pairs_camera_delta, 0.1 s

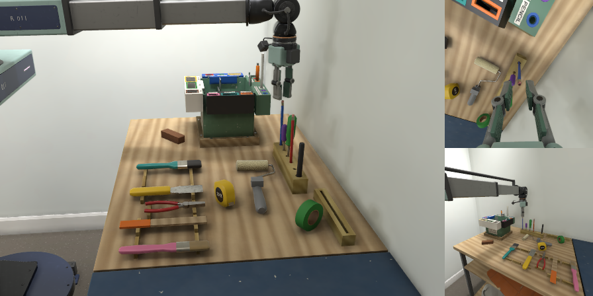R 170 -156 1234, 2 92 38, 82 -23 53, 24. Base. Camera 560, 0 -91 -41

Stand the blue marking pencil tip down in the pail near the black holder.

position x=+2 y=+26 z=+11
